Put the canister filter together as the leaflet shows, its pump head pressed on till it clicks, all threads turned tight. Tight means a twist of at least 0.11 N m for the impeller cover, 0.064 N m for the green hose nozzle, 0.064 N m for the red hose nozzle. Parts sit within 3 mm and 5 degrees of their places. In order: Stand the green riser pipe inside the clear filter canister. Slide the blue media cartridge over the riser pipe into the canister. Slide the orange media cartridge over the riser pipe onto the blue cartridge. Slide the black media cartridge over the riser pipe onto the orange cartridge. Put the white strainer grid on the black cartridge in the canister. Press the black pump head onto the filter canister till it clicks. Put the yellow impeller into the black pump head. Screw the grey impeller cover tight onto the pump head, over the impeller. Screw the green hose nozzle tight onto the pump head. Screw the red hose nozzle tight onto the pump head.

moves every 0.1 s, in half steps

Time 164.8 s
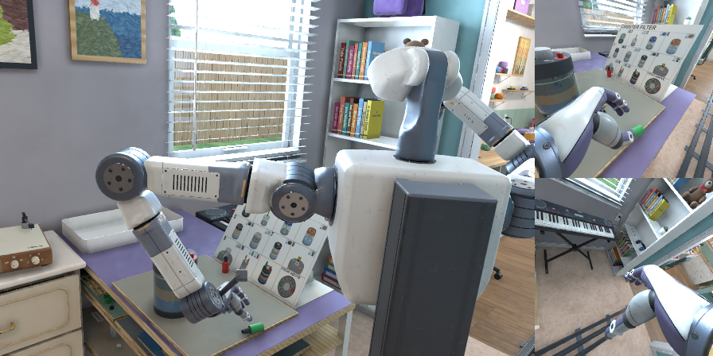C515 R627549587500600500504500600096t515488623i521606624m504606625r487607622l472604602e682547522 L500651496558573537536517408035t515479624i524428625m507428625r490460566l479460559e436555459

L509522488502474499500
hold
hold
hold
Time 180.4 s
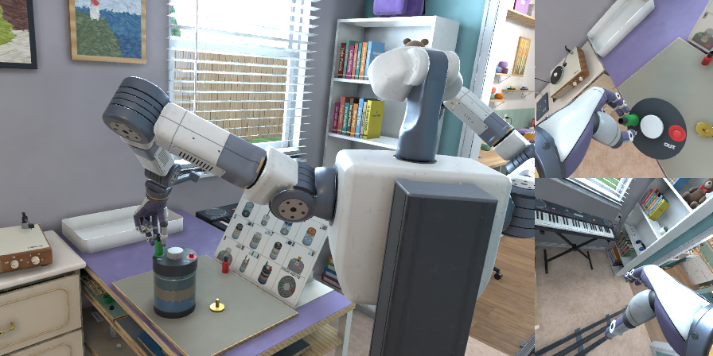C515 R627549587500600500504500600096t515488623i521606624m504606625r487607622l472604602e682547522 L436617524519597482570474433033t515478625i524429625m506429625r490460566l478461559e445518446

L495500496500386500500
L497500495500380500500
L500502496500380500500
L501502495500380500500
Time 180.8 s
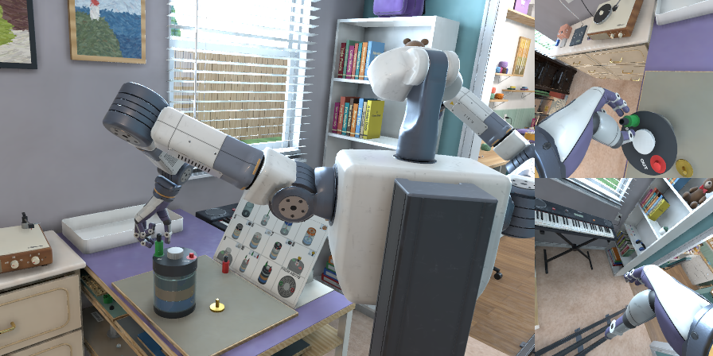C515 R627549587500600500504500600096t515488623i521606624m504606625r487607622l472604602e682547522 L436617524526597501597474504033t515478625i524429625m506429625r490460566l478461559e443522452

L501502495500380500500
L503500493500380500500
L504500495500390500500t500494500i500504500m500505500
L503504498500422500500
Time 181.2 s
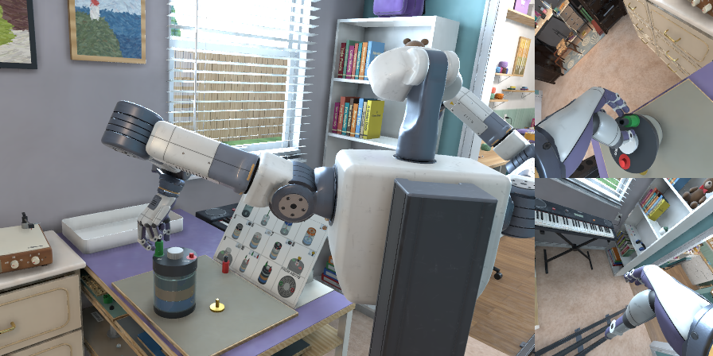C515 R627549587500600500504500600096t515488623i521606624m504606625r487607622l472604602e682547522 L436617523517597519564474572031t515477625i524430625m506430626r490460566l478461559e440531457

L502506499500456500500t500494500i500504501m500505500
L500506500500482500500t500495500i500504501m500506500
Lt500499500i500505500m500505500
Li500507500m500506500
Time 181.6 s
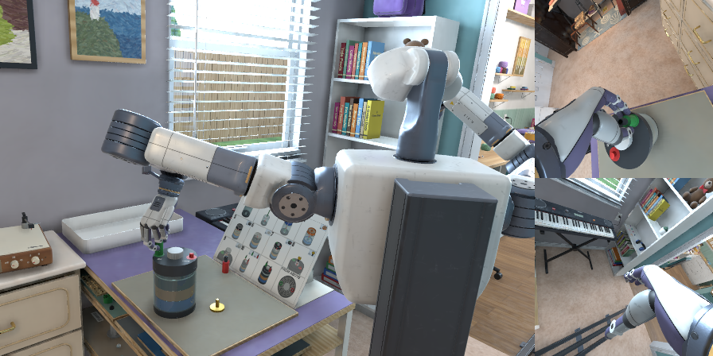C515 R627549587500600500504500600096t515488623i521606624m504606625r487607622l472604602e682547522 L436618524512597522548474584020t515472625i524436626m506437626r490460566l478461559e439534459

Li500507499m500506499
Lt500496499i500502499m500501499
L498500501500520500500t501488497i499503498m500502498r500500499l500500499
L499500503500550500500t502482495i499505498m500505497r500500497l501500497
